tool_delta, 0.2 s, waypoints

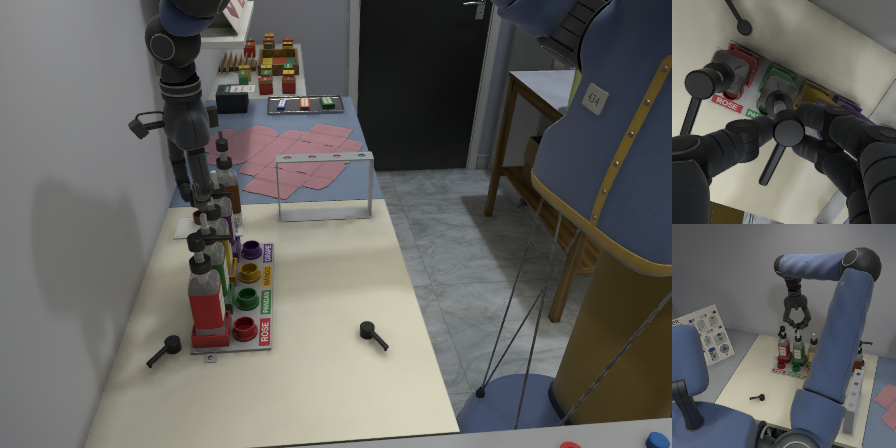R -239 446 765, -2 100 4, -46 -5 88, 15, tips 0 -19 175, 15 19 178, -15 18 177. Base. Camera 710, 0 55 83, 100 0 0

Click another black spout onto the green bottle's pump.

R498496512500501504486t500525487i500477490m500479491 B500500500
